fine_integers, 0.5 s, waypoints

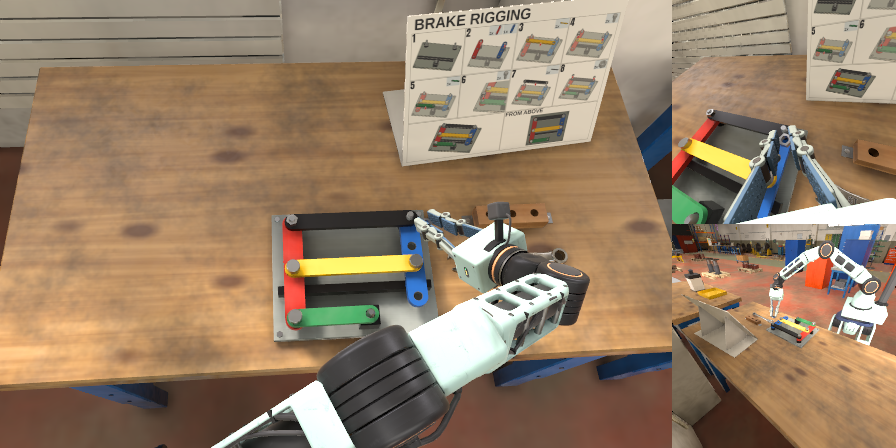R 400 -515 960, 72 26 -65, 35 -94 0, 18. Base. Camera 76 -222 1812, 38 -14 -91, -23 -97 5
40016,-51470,95981,-26807,-4832,-12448,1763,0,0,0

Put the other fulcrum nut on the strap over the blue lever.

42972,-50158,95017,-26811,-4822,-12454,67,11,-3,0
